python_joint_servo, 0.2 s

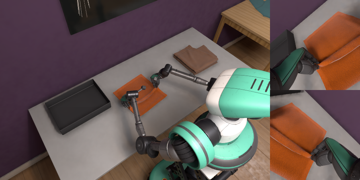R joints 46 17 -46 64 34 -67 22, 585 -105 50, -23 2 -97, 96 16 -22, 0, tips 16 38 124, 22 50 126, 3 50 124, -13 47 122, -28 49 110. L joints 33 16 -30 76 19 -74 28, 558 146 46, -22 -6 -97, -97 -4 22, 0, tips 16 -40 125, 22 -53 126, 4 -48 125, -13 -47 122, -28 -49 109. Torso joints 350. Base. Camera -111 567 1279, 49 -34 -80, -57 -82 0
right.servo_j([0.810, 0.289, -0.796, 1.112, 0.593, -1.161, 0.393])
right.gripper.move(0.000)
right.move_thumb(0.016, 0.038, 0.124)
right.move_index(0.022, 0.050, 0.126)
right.move_middle(0.003, 0.050, 0.124)
right.move_ring(-0.013, 0.047, 0.122)
right.move_little(-0.028, 0.049, 0.110)
left.servo_j([0.584, 0.276, -0.517, 1.321, 0.335, -1.295, 0.481])
left.gripper.move(0.000)
left.move_thumb(0.016, -0.040, 0.125)
left.move_index(0.022, -0.053, 0.126)
left.move_middle(0.004, -0.048, 0.125)
left.move_ring(-0.013, -0.047, 0.122)
left.move_little(-0.028, -0.049, 0.109)
torso.move(0.350)
base.move(0.000, 0.000, 0.000)

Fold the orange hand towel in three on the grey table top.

right.servo_j([0.815, 0.264, -0.801, 1.046, 0.586, -1.115, 0.377])
right.move_thumb(0.021, 0.080, 0.099)
right.move_index(0.017, 0.024, 0.111)
right.move_middle(0.005, 0.039, 0.119)
right.move_ring(-0.013, 0.048, 0.121)
left.servo_j([0.593, 0.261, -0.522, 1.260, 0.331, -1.252, 0.470])
left.gripper.move(0.001)
left.move_thumb(0.022, -0.085, 0.097)
left.move_index(0.018, -0.025, 0.112)
left.move_middle(0.005, -0.037, 0.118)
left.move_ring(-0.013, -0.048, 0.122)
left.move_little(-0.028, -0.050, 0.109)
